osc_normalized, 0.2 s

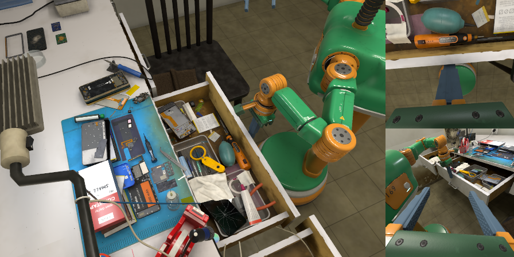R 360 -77 288, -26 92 -30, 95 18 -27, 80. L 247 309 82, 7 7 -100, 71 -70 0, 0. Camera 235 819 836, 22 -51 -83, -92 -38 -1

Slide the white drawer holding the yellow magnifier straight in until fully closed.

[-0.007, -0.009, 0.001, 0.000, 0.000, 0.000, -1.00, 0.059, 0.051, 0.003, 0.024, -0.022, -0.001, 1.00]
